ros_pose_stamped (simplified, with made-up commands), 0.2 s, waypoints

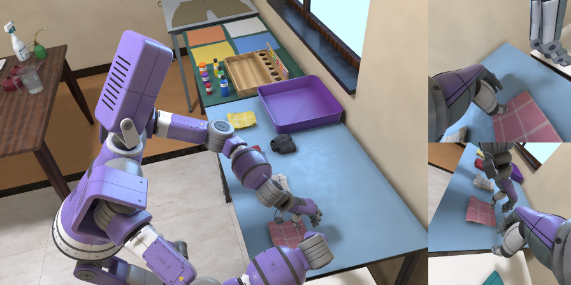R 573 -245 869, -2 -4 -100, 38 92 -4, 31, tips 15 24 124, 21 70 125, 4 70 125, -13 70 122. L 607 -93 818, 6 1 -100, -100 -6 -7, 39, tips 15 -20 125, 21 -74 125, 4 -74 125, -13 -75 122. Base. Camera 367 -804 1876, -2 75 -66, 99 -9 -13
right_pose: {position: {x: 0.5732, y: -0.2452, z: 0.8689}, orientation: {x: -0.195, y: -0.981, z: 0.020, w: 0.006}}
right_gripper: {position: 0.0314}
right_thumb: {thumb_x: 0.0148, thumb_y: 0.0238, thumb_z: 0.1242}
right_index: {index_x: 0.0209, index_y: 0.0701, index_z: 0.1255}
right_middle: {middle_x: 0.0040, middle_y: 0.0701, middle_z: 0.1252}
right_ring: {ring_x: -0.0130, ring_y: 0.0703, ring_z: 0.1221}
left_pose: {position: {x: 0.6075, y: -0.0931, z: 0.8183}, orientation: {x: -0.728, y: 0.685, z: -0.021, w: 0.025}}
left_gripper: {position: 0.0387}
left_thumb: {thumb_x: 0.0147, thumb_y: -0.0200, thumb_z: 0.1245}
left_index: {index_x: 0.0211, index_y: -0.0738, index_z: 0.1255}
left_middle: {middle_x: 0.0037, middle_y: -0.0736, middle_z: 0.1254}
left_ring: {ring_x: -0.0129, ring_y: -0.0745, ring_z: 0.1221}
base: {forward: 0.0000, left: 0.0000, turn_left: 0.000}

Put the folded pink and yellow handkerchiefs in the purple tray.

right_pose: {position: {x: 0.5732, y: -0.2450, z: 0.8686}, orientation: {x: -0.195, y: -0.981, z: 0.020, w: 0.006}}
right_thumb: {thumb_x: 0.0149, thumb_y: 0.0242, thumb_z: 0.1243}
right_index: {index_x: 0.0208, index_y: 0.0695, index_z: 0.1254}
right_middle: {middle_x: 0.0040, middle_y: 0.0694, middle_z: 0.1252}
right_ring: {ring_x: -0.0130, ring_y: 0.0697, ring_z: 0.1220}
left_pose: {position: {x: 0.6049, y: -0.0928, z: 0.8331}, orientation: {x: -0.729, y: 0.684, z: -0.021, w: 0.025}}
left_gripper: {position: 0.0418}
left_thumb: {thumb_x: 0.0148, thumb_y: -0.0182, thumb_z: 0.1245}
left_index: {index_x: 0.0211, index_y: -0.0753, index_z: 0.1255}
left_middle: {middle_x: 0.0037, middle_y: -0.0753, middle_z: 0.1253}
left_ring: {ring_x: -0.0129, ring_y: -0.0760, ring_z: 0.1216}
base: {forward: -0.0001, left: 0.0000, turn_left: 0.000}
